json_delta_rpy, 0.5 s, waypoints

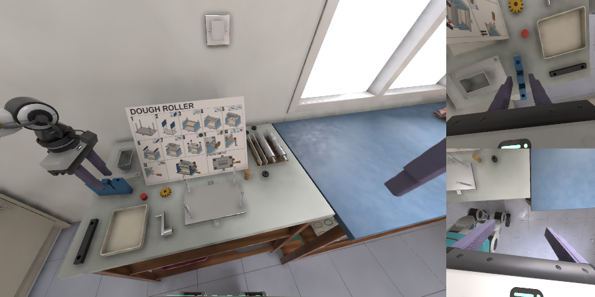R 272 -347 320, 0 0 -100, 0 -100 0, 128. L 428 409 94, 0 0 -100, -100 -7 0, 42. Base. Head 0 46. Camera 151 0 531, 70 0 -72, 0 -100 0

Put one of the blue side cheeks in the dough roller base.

{"right": {"position": {"x": -0.1, "y": 0.1, "z": 0.1}}, "left": {"position": {"x": -0.2, "y": 0.6, "z": -29.4}, "rotation": {"roll": -0.2, "pitch": -0.2, "yaw": 0.2}}, "base": {"forward": -0.2, "left": 0.0, "turn_left": 0.0}, "head": {"pan": -0.1, "tilt": 0.0}}
